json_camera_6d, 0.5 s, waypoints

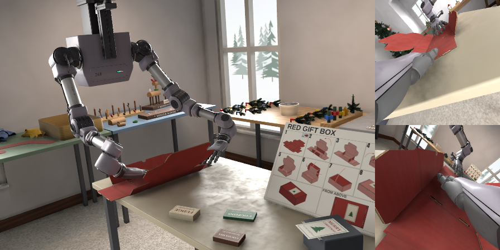R -218 286 1625, 26 90 36, 70 -43 57, 28, tips 56 104 74, 30 143 97, 5 151 105, -20 145 97, -44 123 85. L 128 209 1840, -7 100 2, 61 3 79, 28, tips 56 -104 74, 30 -142 99, 5 -151 104, -20 -142 101, -45 -123 84. Base. Camera 1366, -9 -97 -23
{"right": {"position": [-0.218, 0.286, 1.625], "rotation": [-0.662, -0.110, 0.741, 0.704, -0.431, 0.565], "gripper": 0.028, "thumb": [0.056, 0.104, 0.074], "index": [0.030, 0.143, 0.097], "middle": [0.005, 0.151, 0.105], "ring": [-0.020, 0.145, 0.097], "little": [-0.044, 0.123, 0.085]}, "left": {"position": [0.128, 0.209, 1.840], "rotation": [-0.791, -0.067, 0.608, 0.608, 0.033, 0.793], "gripper": 0.028, "thumb": [0.056, -0.104, 0.074], "index": [0.030, -0.142, 0.099], "middle": [0.005, -0.151, 0.104], "ring": [-0.020, -0.142, 0.101], "little": [-0.045, -0.123, 0.084]}, "base": [0.000, 0.000, 0.000]}

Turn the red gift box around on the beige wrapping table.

{"right": {"position": [-0.219, 0.290, 1.627], "rotation": [-0.664, -0.113, 0.740, 0.707, -0.417, 0.571], "gripper": 0.029, "thumb": [0.056, 0.104, 0.074], "index": [0.030, 0.144, 0.096], "middle": [0.005, 0.154, 0.099], "ring": [-0.020, 0.145, 0.098], "little": [-0.044, 0.123, 0.085]}, "left": {"position": [0.126, 0.187, 1.835], "rotation": [-0.817, -0.091, 0.570, 0.571, 0.010, 0.821], "gripper": 0.027, "thumb": [0.056, -0.104, 0.074], "index": [0.030, -0.145, 0.095], "middle": [0.005, -0.148, 0.107], "ring": [-0.020, -0.142, 0.100], "little": [-0.044, -0.124, 0.084]}, "base": [0.000, 0.000, 0.000]}
